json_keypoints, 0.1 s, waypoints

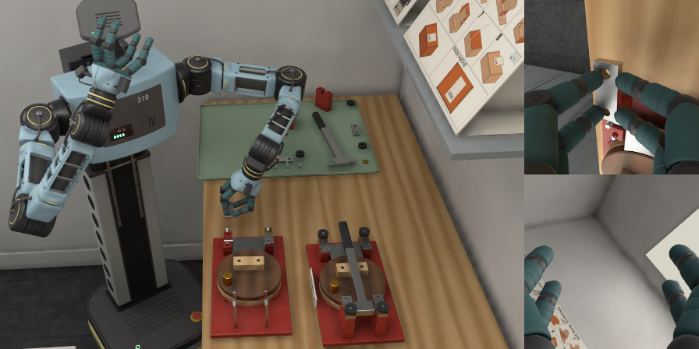R 350 -67 679, -25 61 75, 29 -70 66, 99, tips 19 -58 131, 19 58 131, -19 58 131, -19 -58 131. L 390 151 99, -22 -35 -91, 47 78 -42, 9, tips 18 11 128, 19 -15 130, -19 -15 131, -19 10 128. Base. Camera 1540 -517 1282, -65 43 -63, 56 83 0
{"right": {"points": [380.6, -139.9, 588.9, 332.9, -25.6, 640.1, 367.1, -108.9, 718.6], "thumb": [18.6, -57.8, 130.9], "index": [18.6, 57.9, 131.3], "middle": [-18.6, 57.9, 131.0], "ring": [-18.6, -58.0, 131.1]}, "left": {"points": [416.2, 193.2, 207.8, 396.6, 162.0, 92.7, 382.7, 139.3, 104.9], "thumb": [18.4, 10.6, 127.7], "index": [18.6, -15.0, 130.4], "middle": [-18.6, -14.8, 130.8], "ring": [-18.6, 10.4, 128.0]}, "base": [0.0, 0.0, 0.000]}

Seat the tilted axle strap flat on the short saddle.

{"right": {"points": [381.2, -140.7, 589.0, 333.1, -26.3, 639.9, 367.3, -109.5, 718.6], "thumb": [18.6, -58.2, 130.9], "index": [18.6, 57.8, 131.3], "middle": [-18.6, 57.3, 131.2]}, "left": {"points": [405.7, 194.3, 180.0, 386.2, 164.1, 65.0, 376.5, 148.3, 72.6], "thumb": [18.4, -3.2, 121.3], "index": [18.6, 16.7, 109.6], "middle": [-18.6, 18.9, 108.8], "ring": [-18.6, -12.5, 116.1]}, "base": [-0.1, 0.2, 0.000]}
